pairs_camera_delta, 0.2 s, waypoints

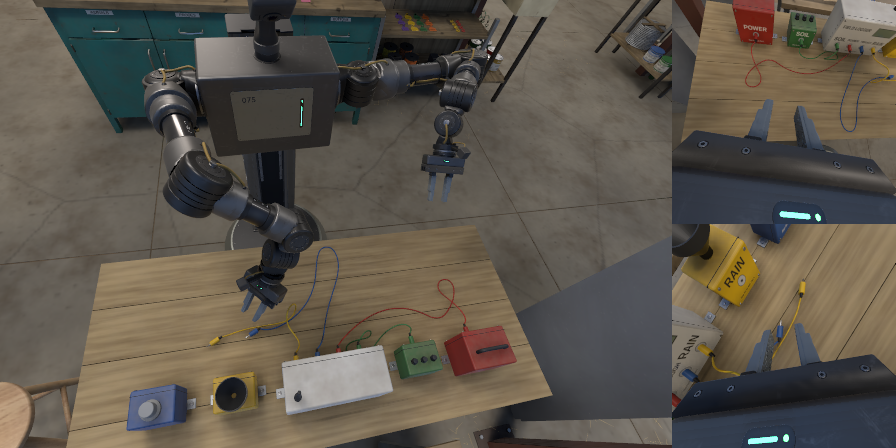R -229 238 895, -45 80 41, -79 -56 23, 30. L 300 -79 977, -9 97 23, -99 -6 -10, 31. Camera 1020, 12 -52 -85

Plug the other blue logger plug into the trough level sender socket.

R: position x=+34 y=+27 z=+40 rotation rx=+0.0 ry=+9.7 rz=+11.4 | L: position x=+0 y=+1 z=+0 rotation rx=+0.0 ry=+0.0 rz=+0.1
